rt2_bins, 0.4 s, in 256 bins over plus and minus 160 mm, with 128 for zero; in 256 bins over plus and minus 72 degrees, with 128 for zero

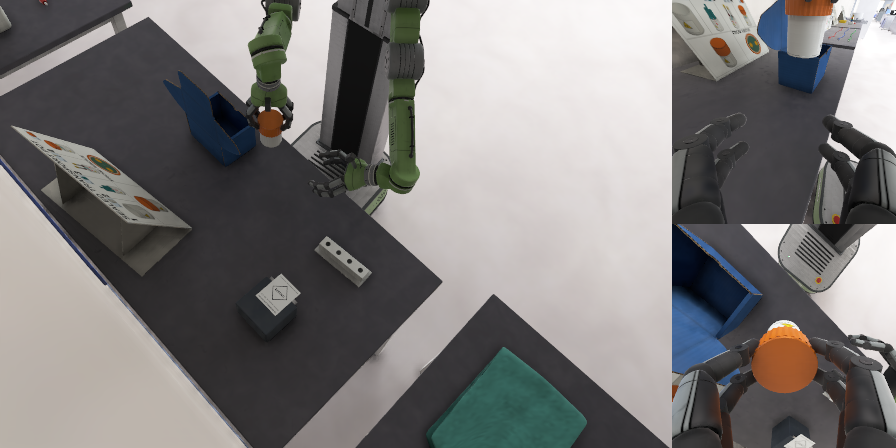R 438 33 226, 0 0 -100, -60 80 0, 52, tips 19 -33 146, 18 35 146, -18 35 146, -18 -34 146. L 411 196 99, 32 -85 -41, -93 -36 0, 85, tips 19 51 147, 18 -50 147, -18 -50 147, -18 51 147. Base. Camera 1102 644 1372, -41 -22 -89, -61 79 9

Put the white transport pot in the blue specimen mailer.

0 128 128 128 128 128 128 181 128 128 128 128 128 128 128 128 128 128 128 128 128 128 128 128 128 128 82 128 128 128 128 128 128 128 128 128 128 128 128 124 123 127
